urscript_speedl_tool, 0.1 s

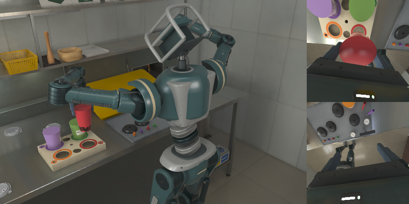R 149 467 1659, 0 100 0, 78 0 63, 110. L -382 651 1282, 0 100 -1, 85 0 52, 91. Base. Camera 902, -1 43 90, 100 2 0

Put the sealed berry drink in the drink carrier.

speedl(in_tool([0.000, 0.000, 0.000, 0.00, 0.00, 0.00]), a=5) # right
rq_move(0) # right
speedl(in_tool([0.008, 0.007, 0.193, -0.05, 0.08, 0.00]), a=5) # left
rq_move(53) # left
set_base([0.000, 0.000, 0.00])
